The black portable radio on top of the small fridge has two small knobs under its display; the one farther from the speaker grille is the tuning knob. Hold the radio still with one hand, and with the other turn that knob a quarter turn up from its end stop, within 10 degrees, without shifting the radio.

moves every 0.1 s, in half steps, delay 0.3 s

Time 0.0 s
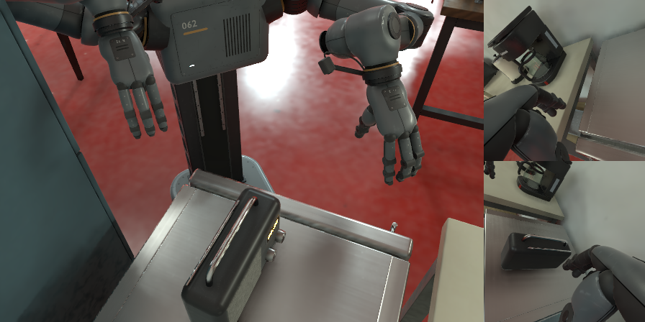C549 R450621393500600501537501407096t517487622i529606624m506607625r482607621e359588448 L556640379500600500462500593096t517513622i529394623m506393625r482393621e590632472

hold
E492498
E470491
E439482
E406472
E377463
E357457
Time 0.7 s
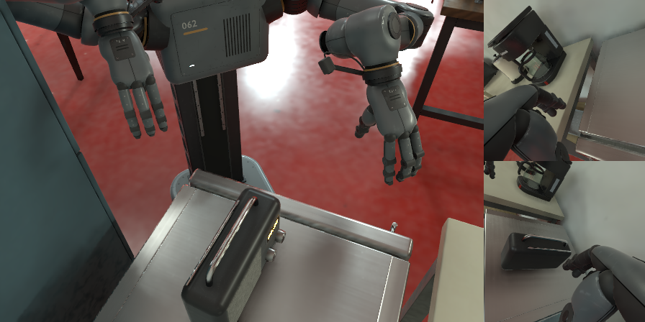C549 R450621393500600501537501407096t517487622i529606624m506607625r482607621e359588448 L556640379500600500462500593096t517513622i529394623m506393625r482393621e590632472

E348455
E351456
E364460
E388467
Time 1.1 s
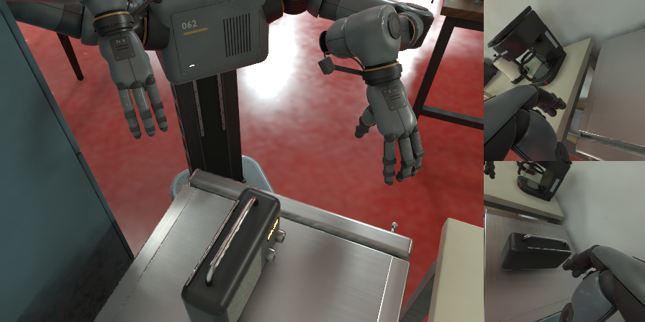C549 R450621393500600501537501407096t517487622i529606624m506607625r482607621e359588448 L556640379500600500462500593096t517513622i529394623m506393625r482393621e590632472

E421476
hold
hold
hold
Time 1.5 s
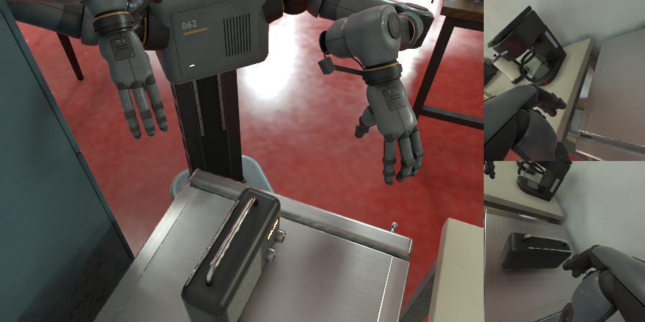C549 R450621393500600501537501407096t517487622i529606624m506607625r482607621e359588448 L556640379500600500462500593096t517513622i529394623m506393625r482393621e590632472

hold
hold
hold
hold
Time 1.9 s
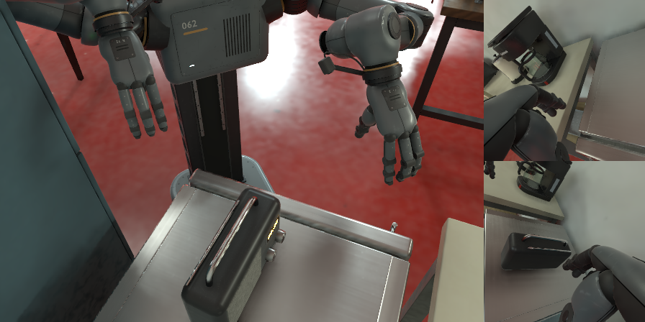C549 R450621393500600501537501407096t517487622i529606624m506607625r482607621e359588448 L556640379500600500462500593096t517513622i529394623m506393625r482393621e590632472

E504501
E522503
E552507
E586510
E616514
E636516
E646518
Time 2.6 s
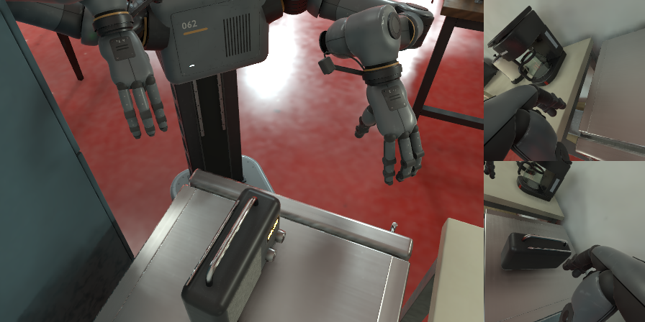C549 R450621393500600501537501407096t517487622i529606624m506607625r482607621e359588448 L556640379500600500462500593096t517513622i529394623m506393625r482393621e590632472

E643518
E628516
E603512
E568508
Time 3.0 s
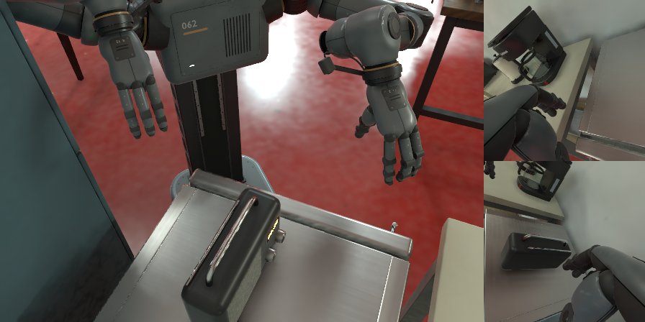C549 R450621393500600501537501407096t517487622i529606624m506607625r482607621e359588448 L556640379500600500462500593096t517513622i529394623m506393625r482393621e590632472

hold
hold
hold
hold
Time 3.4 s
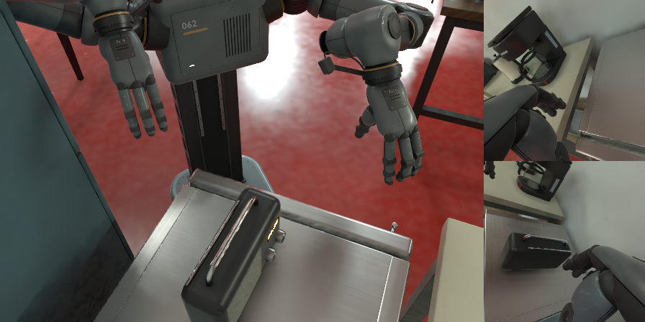C549 R450621393500600501537501407096t517487622i529606624m506607625r482607621e359588448 L556640379500600500462500593096t517513622i529394623m506393625r482393621e590632472

hold
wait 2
R500504500 L500504500
R500512500e500512500 L500512500e500512500
R500524500e500526500 L500524500e500524500
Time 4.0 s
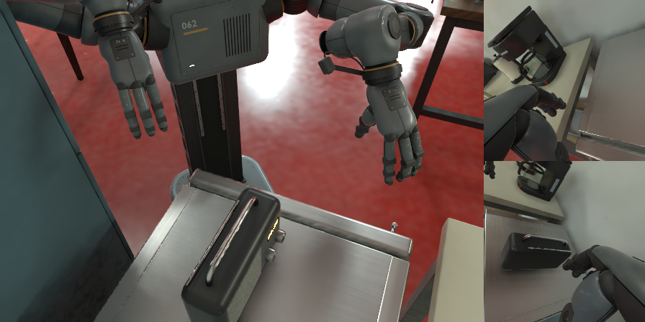C549 R450621393500600501537501407096t517487622i529606624m506607625r482607621e359588448 L556640379500600500462500593096t517513622i529394623m506393625r482393621e590632472

R500534500e501538498 L500534500e500536500
R500544500e499542502 L500544500e500544500
R500552500e500542506 L500554500e499548502
R500552500e499544504 L500552500e499548502
